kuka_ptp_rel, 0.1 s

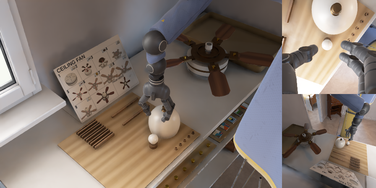R joints 91 2 -113 105 -68 -5 -26, 571 167 987, 0 0 -100, -79 -62 0, 50, tips 0 -37 177, 15 36 178, -15 36 178. Torso joints 913. Base. Camera -250 747 1996, 64 -39 -66, -55 -84 -3

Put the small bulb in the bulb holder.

PTP_REL {A1 -1.40, A2 -0.97, A3 -1.03, A4 -1.33, A5 1.00, A6 -1.08, A7 -2.58}
GRIP(50.1)
